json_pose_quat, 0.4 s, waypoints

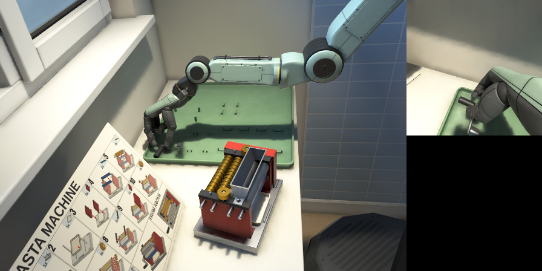R 509 571 42, -21 27 -94, 80 60 0, 12, tips 19 34 149, 20 78 150, 8 52 90, -13 49 80. Base. Camera -366 913 720, 70 -40 -59, -56 -82 -11
{"arm": {"position": [0.509, 0.571, 0.042], "rotation": [0.156, -0.440, -0.881, -0.076], "gripper": 0.012, "thumb": [0.019, 0.034, 0.149], "index": [0.020, 0.078, 0.150], "middle": [0.008, 0.052, 0.090], "ring": [-0.013, 0.049, 0.080]}, "base": [0.000, 0.000, 0.000]}

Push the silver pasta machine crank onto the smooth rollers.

{"arm": {"position": [0.504, 0.576, 0.022], "rotation": [0.156, -0.437, -0.883, -0.076], "gripper": 0.003, "thumb": [0.020, 0.041, 0.149], "index": [0.021, 0.074, 0.151], "middle": [0.008, 0.053, 0.090]}}
